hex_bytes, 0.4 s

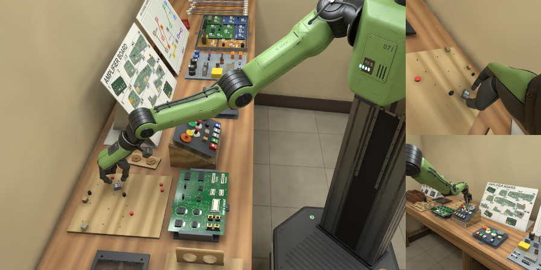R -281 854 819, -2 100 9, -97 0 -24, 13, tips 15 27 124, 15 66 125, 6 43 73, -10 40 65. Base. Camera 894, -1 64 77, 100 2 0

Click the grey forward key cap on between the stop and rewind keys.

82B8098338017FA7D9D728017EA8008028158078027FF816800800800800800800
